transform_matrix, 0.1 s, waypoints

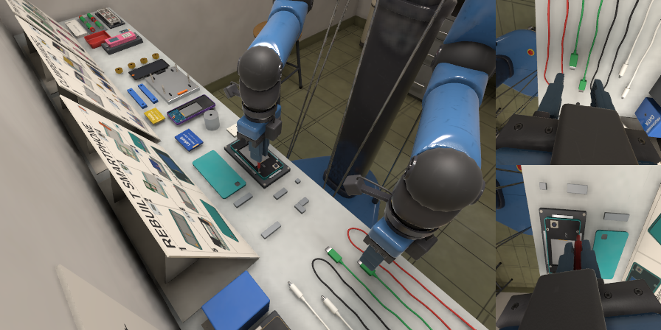R 405 12 97, 0 0 -100, 97 25 0, 13. L 396 332 102, 0 0 -100, 100 -1 0, 43. Base. Camera 694 349 605, -38 -50 -78, -78 63 -2
right matrix: -0.253 0.967 0.000 0.405 0.967 0.253 0.000 0.012 0.000 0.000 -1.000 0.097; gripper: 0.013
left matrix: 0.008 1.000 0.000 0.396 1.000 -0.008 -0.004 0.332 -0.004 0.000 -1.000 0.102; gripper: 0.043
base: 0.000 0.000 0.000

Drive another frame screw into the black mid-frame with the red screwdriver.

right matrix: 0.655 0.755 -0.004 0.404 0.755 -0.655 0.004 0.012 0.001 -0.005 -1.000 0.095; gripper: 0.000
left matrix: 0.009 1.000 0.007 0.396 1.000 -0.009 -0.005 0.332 -0.005 0.007 -1.000 0.102
base: 0.001 0.000 0.000
